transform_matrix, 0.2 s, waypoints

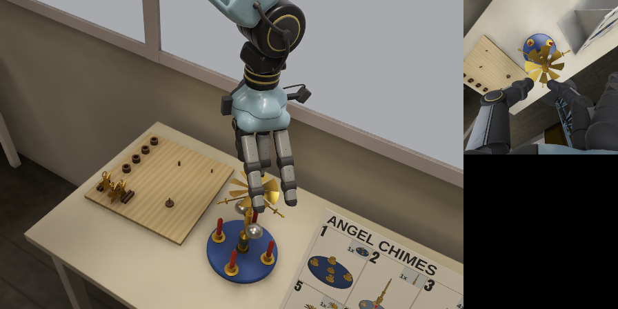R 572 -434 310, -7 -1 -100, -91 -40 6, 25, tips 0 -26 176, 30 124 157, 0 22 178, -30 125 157. Camera 24 -406 852, 72 1 -70, 10 -99 9
matrix: 0.405 -0.912 -0.065 0.572 -0.914 -0.405 -0.011 -0.434 -0.017 0.064 -0.998 0.310; gripper: 0.025; thumb: 0.000 -0.026 0.176; index: 0.030 0.124 0.157; middle: 0.000 0.022 0.178; ring: -0.030 0.125 0.157

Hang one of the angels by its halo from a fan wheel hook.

matrix: 0.398 -0.915 -0.071 0.575 -0.917 -0.399 -0.003 -0.427 -0.026 0.066 -0.997 0.311; gripper: 0.024; thumb: 0.000 -0.025 0.176; index: 0.030 0.125 0.158
